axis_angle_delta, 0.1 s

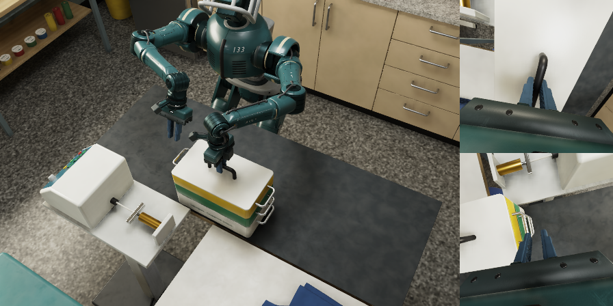R 545 41 234, 34 0 -94, -1 -100 0, 19. L 573 255 219, 0 0 -100, -100 1 0, 13. Base. Camera 1308 813 1420, -52 -36 -77, -52 85 -6

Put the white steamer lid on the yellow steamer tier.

right position: 0.0 0.0 0.0
left position: 0.0 0.0 -0.1; rotation: 0.66 0.67 0.33 0.1; gripper: 3.6
base: 0.0 0.0 0.0
